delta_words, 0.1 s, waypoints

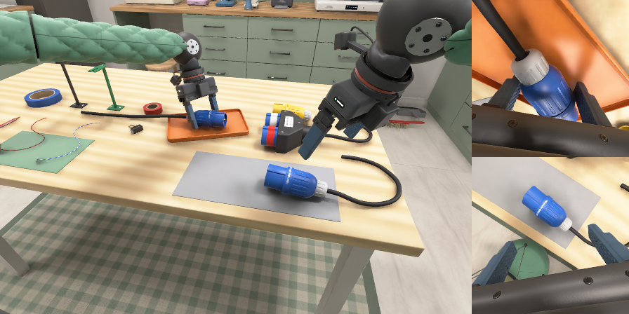R 161 249 371, -19 94 29, 84 0 54, 103. L -93 399 703, 22 94 -26, 76 0 65, 71. Camera 1221, 0 61 79, 100 0 0

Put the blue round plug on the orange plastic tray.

R right 0 tipaway 0 L down 2 cw 1 open 16
